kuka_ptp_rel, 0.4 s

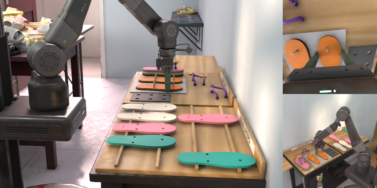R joints -31 39 94 -2 45 33, 496 181 32, 3 -1 -100, 0 -100 1, 75. Torso joints 333. Base. Camera 531 -1320 459, -9 95 -30, 100 9 -1

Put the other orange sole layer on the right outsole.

PTP_REL {A1 0.06, A2 -0.06, A3 0.03, A4 0.04, A5 0.05, A6 -0.08}
GRIP(84.9)
